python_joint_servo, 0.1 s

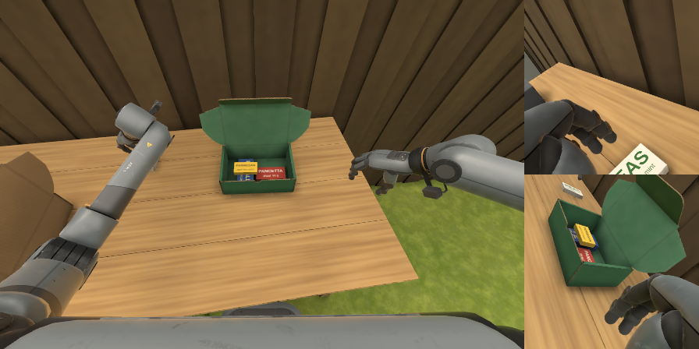R joints -15 96 -3 129 95 -33 -16, 456 -302 153, 3 4 -100, 70 71 5, 63, tips 17 7 124, 27 87 125, 6 87 125, -16 87 121. L joints 24 35 -18 85 3 -87 96, 649 403 111, 24 -7 -97, -28 -96 0, 83, tips 17 3 123, 28 -96 125, 6 -96 124, -17 -96 121. Torso joints 675. Base. Head -1 53. Camera 124 -1 641, 60 -1 -80, -1 -100 0
right.servo_j([-0.268, 1.682, -0.061, 2.256, 1.654, -0.568, -0.278])
right.gripper.move(0.063)
right.move_thumb(0.017, 0.007, 0.124)
right.move_index(0.027, 0.087, 0.125)
right.move_middle(0.006, 0.087, 0.125)
right.move_ring(-0.016, 0.087, 0.121)
left.servo_j([0.423, 0.606, -0.317, 1.491, 0.044, -1.516, 1.680])
left.gripper.move(0.083)
left.move_thumb(0.017, 0.003, 0.123)
left.move_index(0.028, -0.096, 0.125)
left.move_middle(0.006, -0.096, 0.124)
left.move_ring(-0.017, -0.096, 0.121)
torso.move(0.675)
base.move(0.000, 0.000, 0.000)
head.move(-0.010, 0.931)

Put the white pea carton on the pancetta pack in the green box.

right.servo_j([-0.268, 1.681, -0.060, 2.255, 1.656, -0.569, -0.280])
right.gripper.move(0.064)
right.move_ring(-0.016, 0.086, 0.121)
left.servo_j([0.504, 0.571, -0.325, 1.347, 0.009, -1.560, 1.794])
left.move_thumb(0.016, 0.003, 0.123)
